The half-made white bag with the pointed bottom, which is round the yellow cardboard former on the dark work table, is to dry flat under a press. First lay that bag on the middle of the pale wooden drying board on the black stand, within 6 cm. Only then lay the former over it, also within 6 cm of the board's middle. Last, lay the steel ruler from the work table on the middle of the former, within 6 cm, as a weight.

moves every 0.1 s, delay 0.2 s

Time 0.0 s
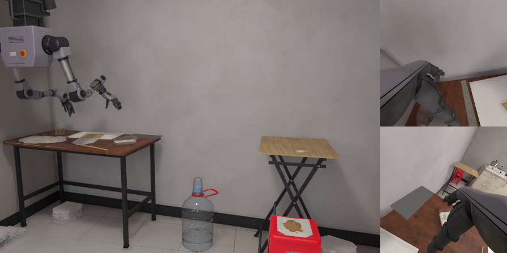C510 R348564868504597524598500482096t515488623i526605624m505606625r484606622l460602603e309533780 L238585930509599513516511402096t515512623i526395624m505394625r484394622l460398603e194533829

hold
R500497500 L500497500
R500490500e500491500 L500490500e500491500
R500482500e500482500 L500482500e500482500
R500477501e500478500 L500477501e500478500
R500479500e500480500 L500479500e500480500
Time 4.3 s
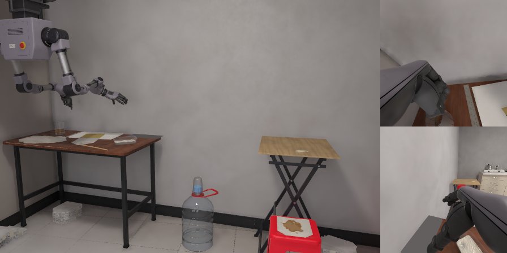C510 R361553874536568564593477472096t515488623i526605624m505606625r484606622l460602603e303523769 L238573930510599513516511402000t521456581i520453625m505456575r489460566l473463560e194520829

R485500509520483492500
R479497511520480495500
R471496512519476498500
R463500510516473501500
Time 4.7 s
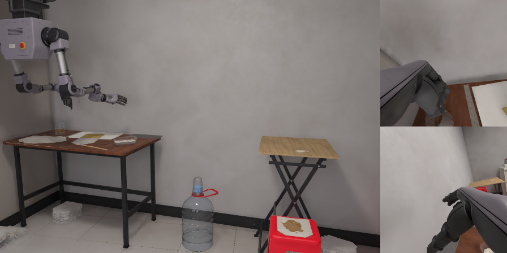C510 R355552879524542587595472487096t515488623i526605624m505606625r484606622l460602603e299523762 L238573930509599513516511402000t521456581i520453625m505456575r489460566l473463560e194520829

R457505506512471505500
R450513500507468509500
R447520493502467512500e496498486
R445527485496467515500e495498486
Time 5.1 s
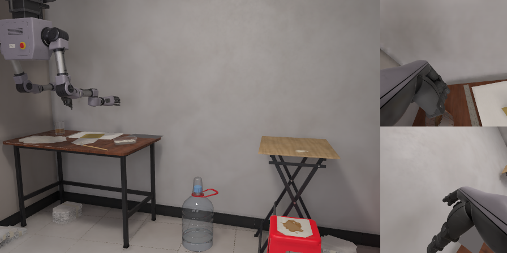C510 R335553882482525595595478524096t515488623i526605624m505606625r484606622l460602603e297523756 L238573930509599513516511402000t521456581i520453625m505456575r489460566l473463560e194520829

R445532477491469516500
R447536468486471518500
R451539459480473519500
R455540453476476518500
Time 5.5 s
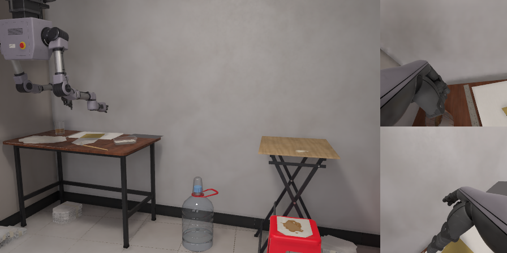C510 R309567871435524572575506566096t515488623i526606624m505606625r484606622l460602603e295522750 L238573930509599513516511402000t521456581i520453625m505456575r489460566l473463560e194520829

R460538449473479517500
R465536444470481517500
R472532442469484514500
R478528442468487512500
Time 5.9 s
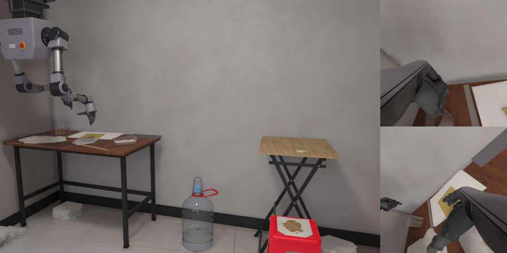C510 R290584847410525537544552573096t515488623i526606624m505606625r484606622l460602603e292521745 L238573930509599513516511402000t521456581i520453625m505456575r489460566l473463560e194520829

R482524441468489510500
R487519446470491507500
R490515450472493505500
R493511455474495504500
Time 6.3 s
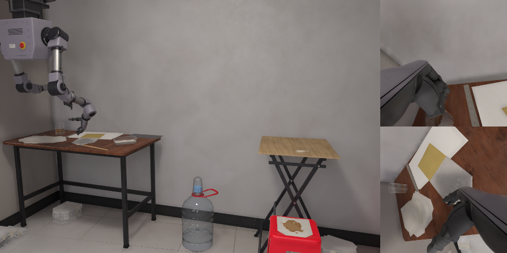C510 R282595821403521511524586545096t515488623i526606624m505606625r484606622l460602603e291519741 L238573930510599513516511402000t521456581i520453625m505456575r489460566l473463560e194520829

R495507460477496503500
R497505465481496502500
R499503473485497501500
R500502480488498500500
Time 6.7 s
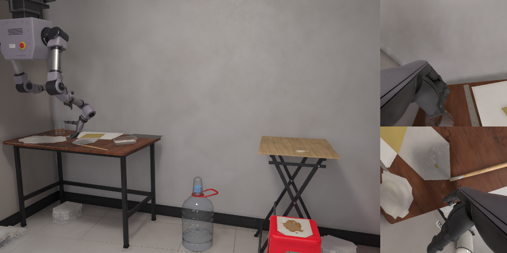C510 R279598802402518498518597513096t515488623i526606624m505606625r484606622l460602603e290518738 L238573930510599513516511402000t521456581i520453625m505456575r489460566l473463560e194520829

R500501487492498500500
R499500493
hold
hold
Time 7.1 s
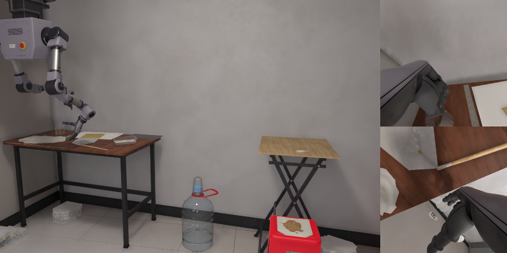C510 R279599795402518494518598501096t515488623i526606624m505606625r484606622l460602603e289518738 L238573930509599513516511402000t521456581i520453625m505456575r489460566l473463560e194520829

R500500501
hold
hold
L497501500502500501500
L492503501506499502500
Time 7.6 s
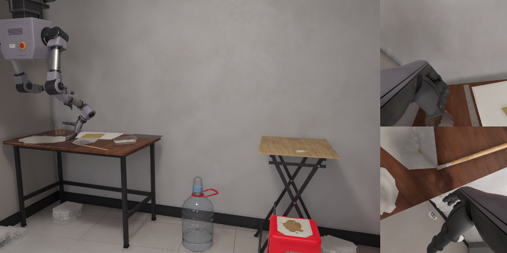C510 R279599795402518493518598501096t515488623i526606624m505606625r484606622l460602603e289518738 L238573930509599513516511402000t521456581i520453625m505456575r489460566l473463560e194520829

L487506501510499503500
L483507500514500504500
L481507498517502505500
L481507493520505505500
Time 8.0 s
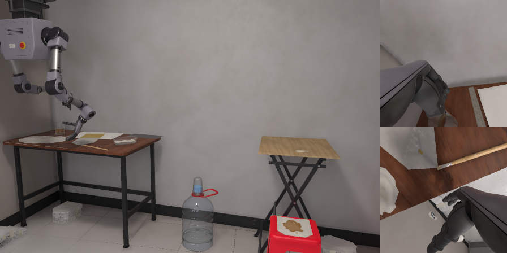C510 R279599796402518493518598502096t515488623i526606624m505606625r484606622l460602603e289518738 L233575931505596526516525405000t521456581i520452625m505456575r489460566l473463560e191522824

L485505487521509505500
L489505479521514505500
L495506470519518505500
L502510459516523505500
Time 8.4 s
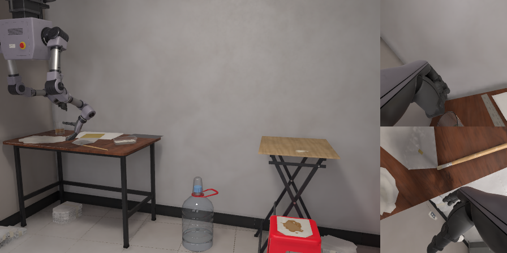C510 R279599796402518493518598502096t515488623i526606624m505606625r484606622l460602603e289518738 L226576926504584554500554416000t521456581i520452625m505456575r489460566l473463560e185524811

L507514447511528505500
L509519437506531505500e482496461
L507523430501532505500e484494462
L506526424495532505500
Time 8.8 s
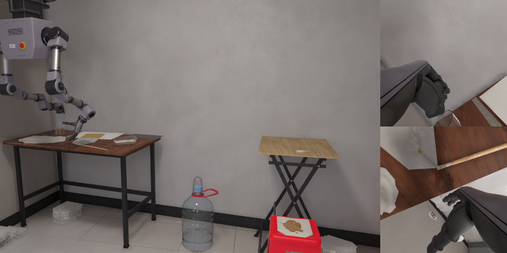C510 R279599796402518493517598502096t515488623i526606624m505606625r484606622l460602603e289518738 L229582905521575563464566434000t521456581i520452625m505456575r489460566l473463560e178523794

L501527422491530506500
L495526428489526506500
L492523434488522506500
L490519444489518506500
